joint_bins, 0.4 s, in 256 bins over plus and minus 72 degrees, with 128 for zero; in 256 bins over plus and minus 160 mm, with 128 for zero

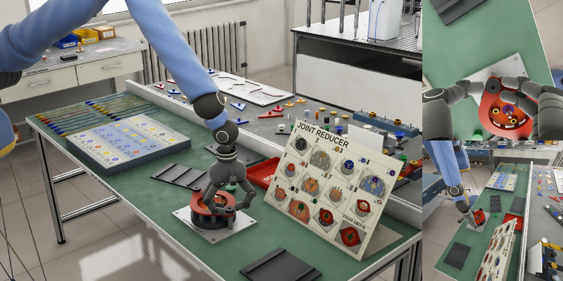R joints -5 124 -88 95 4 28 -23, 79 -1012 75, 0 -1 -100, -44 90 -1, 30, tips 0 -27 158, 15 25 160, -15 25 160. Torso joints 692. Base. Camera -1157 -1422 905, 85 32 -41, 32 -94 -6

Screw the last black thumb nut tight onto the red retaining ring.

109 128 130 127 148 127 54 50 128 128 128 128 128 128 128 128 128 128 128 128 128
